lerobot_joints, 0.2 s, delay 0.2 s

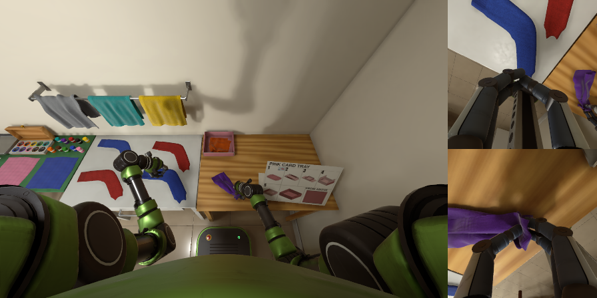R joints -16 -15 89 29 -41 134, 378 -100 42, 0 0 -100, -71 -71 0, 0, tips 0 -7 142, 12 9 145, -12 10 145. L joints 31 -2 110 42 -106 96, 435 349 243, 5 2 -100, 42 -91 0, 0, tips 0 4 144, 12 -4 146, -12 -4 146. Torso joints 808. Base. Head 0 57. Camera 102 1 1020, 54 0 -84, 0 -100 0
{"right_j1.pos": -15.9, "right_j2.pos": -15.1, "right_j3.pos": 88.8, "right_j4.pos": 28.6, "right_j5.pos": -41.1, "right_j6.pos": 134.4, "right_grip.pos": 0, "right_thumb_x.pos": 0.0, "right_thumb_y.pos": -7.1, "right_thumb_z.pos": 142.0, "right_index_x.pos": 11.5, "right_index_y.pos": 9.5, "right_index_z.pos": 144.9, "right_middle_x.pos": -11.5, "right_middle_y.pos": 10.4, "right_middle_z.pos": 145.3, "left_j1.pos": 30.8, "left_j2.pos": -1.5, "left_j3.pos": 110.0, "left_j4.pos": 41.8, "left_j5.pos": -105.5, "left_j6.pos": 95.6, "left_grip.pos": 0, "left_thumb_x.pos": 0.0, "left_thumb_y.pos": 3.8, "left_thumb_z.pos": 144.0, "left_index_x.pos": 11.5, "left_index_y.pos": -4.1, "left_index_z.pos": 146.3, "left_middle_x.pos": -11.5, "left_middle_y.pos": -4.1, "left_middle_z.pos": 146.0, "t1.pos": 807.9, "forward.pos": 0.0, "left.pos": 0.0, "turn_left.pos": 0.0, "pan.pos": 0.0, "tilt.pos": 57.4}

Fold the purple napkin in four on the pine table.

{"right_j1.pos": -14.9, "right_j2.pos": -15.9, "right_j3.pos": 88.2, "right_j4.pos": 30.1, "right_j5.pos": -40.3, "right_j6.pos": 132.1, "right_grip.pos": 0, "right_thumb_x.pos": 0.0, "right_thumb_y.pos": 5.8, "right_thumb_z.pos": 135.5, "right_index_x.pos": 11.5, "right_index_y.pos": -1.8, "right_index_z.pos": 139.6, "right_middle_x.pos": -11.5, "right_middle_y.pos": -2.4, "right_middle_z.pos": 139.4, "left_j1.pos": 30.8, "left_j2.pos": -1.5, "left_j3.pos": 110.0, "left_j4.pos": 41.8, "left_j5.pos": -105.5, "left_j6.pos": 95.6, "left_grip.pos": 0, "left_thumb_x.pos": 0.0, "left_thumb_y.pos": 3.1, "left_thumb_z.pos": 143.6, "left_index_x.pos": 11.5, "left_index_y.pos": -3.3, "left_index_z.pos": 146.2, "left_middle_x.pos": -11.5, "left_middle_y.pos": -3.0, "left_middle_z.pos": 145.6, "t1.pos": 807.9, "forward.pos": 0.1, "left.pos": 0.0, "turn_left.pos": 0.0, "pan.pos": 0.0, "tilt.pos": 57.4}
